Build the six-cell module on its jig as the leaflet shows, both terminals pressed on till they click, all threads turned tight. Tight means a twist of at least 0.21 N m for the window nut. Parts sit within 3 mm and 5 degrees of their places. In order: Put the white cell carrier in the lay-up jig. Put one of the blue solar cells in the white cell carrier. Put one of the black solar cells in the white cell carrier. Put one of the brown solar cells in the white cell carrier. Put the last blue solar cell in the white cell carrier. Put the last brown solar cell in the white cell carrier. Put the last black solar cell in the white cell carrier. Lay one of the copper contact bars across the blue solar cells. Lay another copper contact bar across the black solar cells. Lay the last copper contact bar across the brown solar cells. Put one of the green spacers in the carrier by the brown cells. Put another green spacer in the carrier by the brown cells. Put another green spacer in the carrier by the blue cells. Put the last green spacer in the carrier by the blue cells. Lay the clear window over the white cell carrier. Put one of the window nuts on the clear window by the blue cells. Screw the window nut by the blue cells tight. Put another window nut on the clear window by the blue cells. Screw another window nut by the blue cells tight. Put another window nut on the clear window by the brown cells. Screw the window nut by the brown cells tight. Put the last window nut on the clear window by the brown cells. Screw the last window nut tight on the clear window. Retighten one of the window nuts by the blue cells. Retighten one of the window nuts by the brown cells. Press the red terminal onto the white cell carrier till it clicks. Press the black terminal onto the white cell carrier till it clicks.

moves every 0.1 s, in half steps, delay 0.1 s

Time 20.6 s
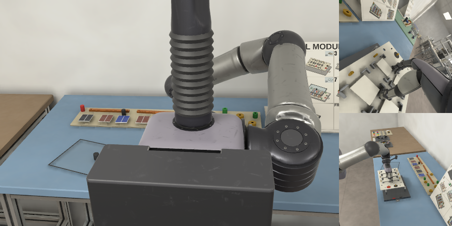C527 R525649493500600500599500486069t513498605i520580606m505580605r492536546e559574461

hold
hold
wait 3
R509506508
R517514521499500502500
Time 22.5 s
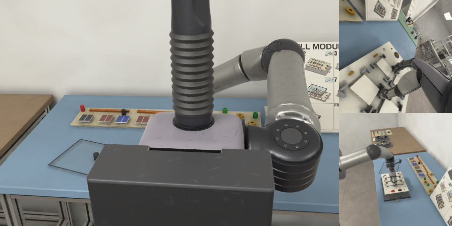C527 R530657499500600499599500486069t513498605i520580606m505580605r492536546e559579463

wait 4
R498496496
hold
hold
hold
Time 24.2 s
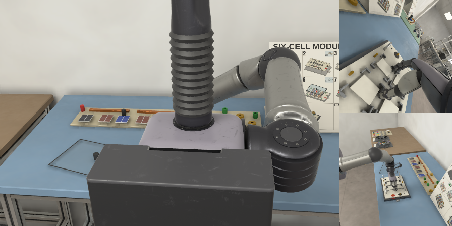C527 R530666499500600498599500486069t513498605i520580606m505580605r492536546e558584465

hold
R499500497500500500500t499514501i500493501m499492500
Rt500505500i500498500m500497500
Rt500499500i500501500m500501500
Rt500498500i500502500m500502500
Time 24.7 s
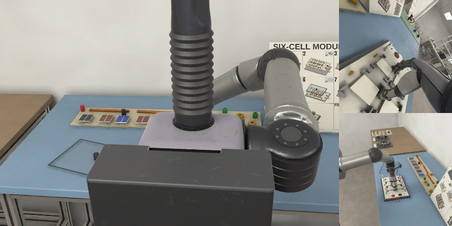C527 R530666499500600498599500486073t513496605i520581606m505581605r492536546e557584465

Rt500498500i500503500m500504500
R498498499t500498500i500503500m500504500
hold
Rm500502500
Ri500501500m500503500r500499501
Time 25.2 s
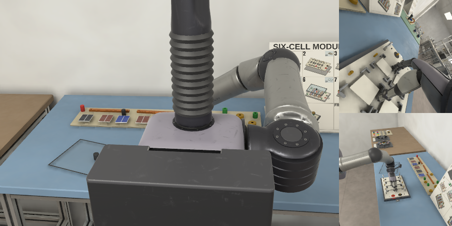C527 R530666499499600498599500486079t513493604i520584606m505585605r492536546e558584465

Rm500502500r500499504
Rt500499500i500501500r500499504
Ri500501500r500499505
Rr500499505
Rr500499504
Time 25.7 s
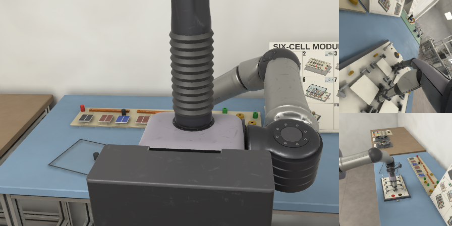C527 R530666499499600498599500486081t513493604i520586605m505586605r492535552e558584465

hold
Rr500500501
Rr500500501
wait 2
R498488499
R499476497
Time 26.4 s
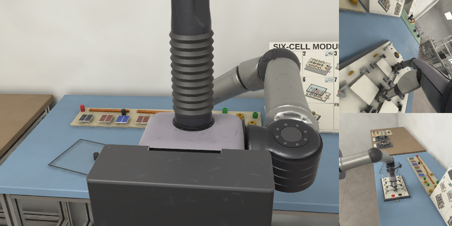C527 R530666499499600498599500486081t513492604i520586605m505586605r492534555e558584465

R499464497
R499462497
R498470499
hold
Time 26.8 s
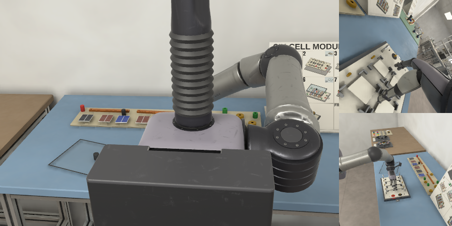C527 R530662499499600499599500486081t513492604i520586605m505586605r492534556e559581464

hold
hold
hold
hold
hold
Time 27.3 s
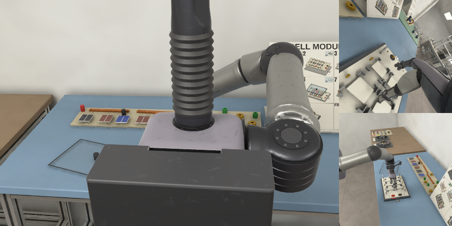C527 R530660499499600498599500486081t513492604i520586605m505586605r492534556e559581464

R498474499
R498448499
R498426499
R499422497
R499440497
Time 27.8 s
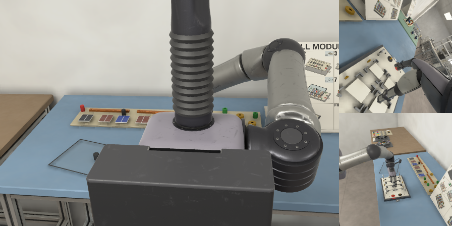C527 R530652499499600499599500486081t513492604i520586605m505587605r492534556e560576462

hold
R498486499
hold
hold
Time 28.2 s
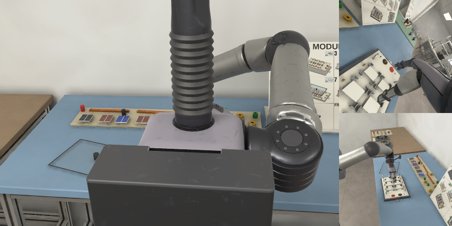C527 R530647499499600498599500486081t513492604i520586605m505587605r492534556e560574461

hold
hold
B502505497
B505514492
B510525486
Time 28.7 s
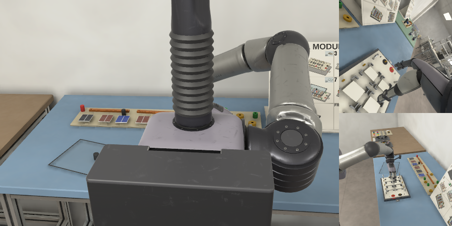C527 R530647499499600499599501485081t513492604i520586605m505587605r492534556e559574462

B514534480
B518543474
B521550470
B524556466
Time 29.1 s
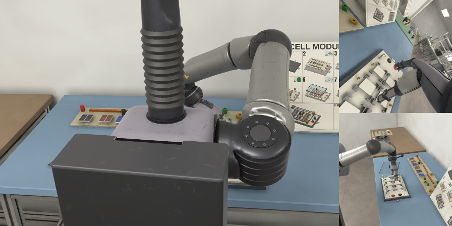C527 R522647507499600499598500478081t513492604i520586605m505587605r492534556e549574467

B526561464
B528565461
B528566461
B528565461
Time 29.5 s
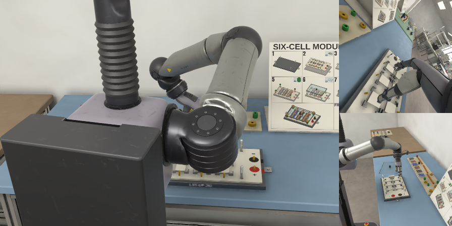C527 R510647522499600499594500466081t513492604i520586605m505587605r492534556e534574477

B527564462
B526561463
B524556466
B521549471
